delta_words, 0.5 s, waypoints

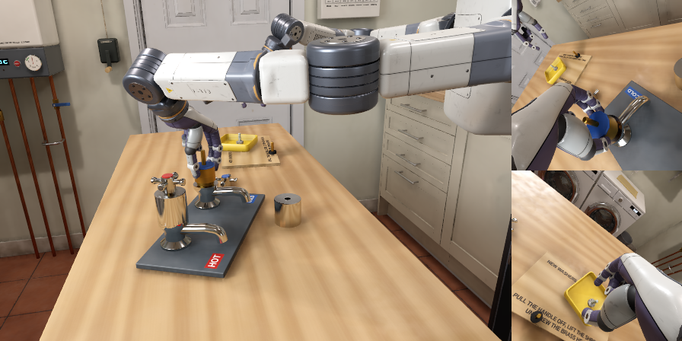R -15 217 1137, 0 100 0, -99 0 -13, 25, tips 15 19 125, 15 74 125, 7 44 74, -10 41 66, -22 39 59. L -116 274 761, 0 100 0, -48 0 -88, 34, tips 15 -22 124, 24 -71 126, 6 -71 125, -10 -40 62, -21 -40 56. Base. Camera 368, -1 35 94, 100 4 0

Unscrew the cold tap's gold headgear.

R near 1 ccw 1 open 1t500500500i500500501m500500500r500500500l500500499 L left 1 near 2 ccw 56 close 16t504464486i497522493m499519493r500499496l500499497 B500500500
